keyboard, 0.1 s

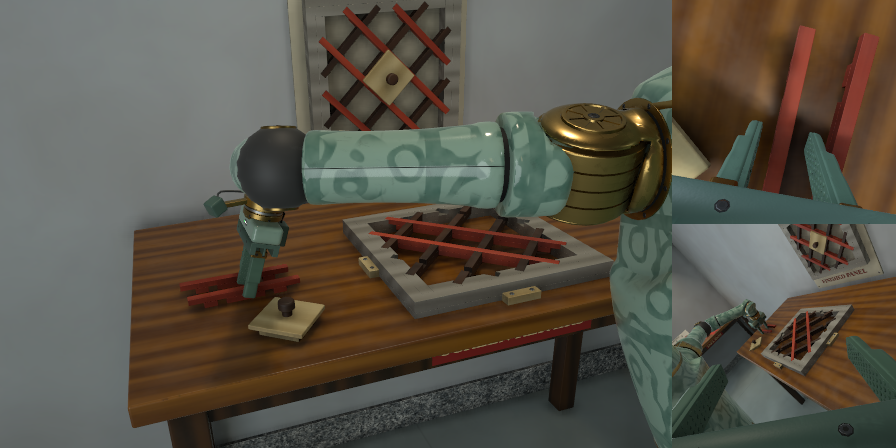R 810 155 880, -95 15 27, 31 39 87, 110. L -173 459 863, -29 95 -11, -33 1 94, 40. Base. Camera 484, -2 38 92, 100 5 0

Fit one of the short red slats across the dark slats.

-
